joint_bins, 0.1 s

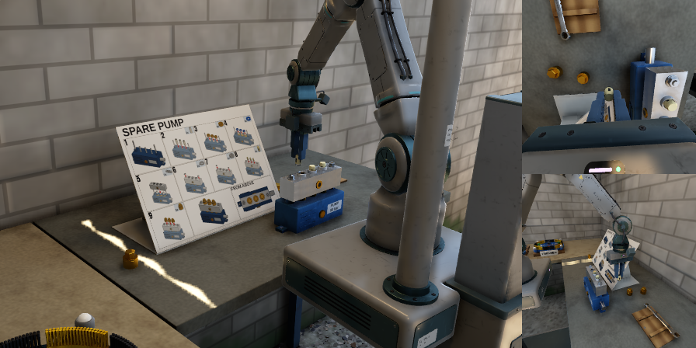R joints 17 28 1 108 -1 43 -114, 527 -137 146, 1 -1 -100, -99 -14 -1, 15. Torso joints 577. Base. Camera -537 845 587, 74 -59 -33, -61 -79 4

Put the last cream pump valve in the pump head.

123 114 129 143 127 127 136 15 128 128 128 128
